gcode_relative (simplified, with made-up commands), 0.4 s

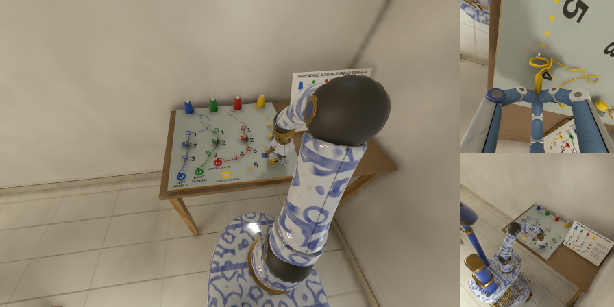R 448 -145 818, 11 -23 -97, 99 -9 14, 0, tips 0 -7 133, 7 5 133, -7 4 133. Base. Head -6 51. Camera 15 142 1426, 62 -7 -78, -11 -99 0

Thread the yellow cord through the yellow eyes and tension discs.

G91 G1 X2.6 Y-9.5 Z3.2 A0.0 B0.0 C0.0 S0.2
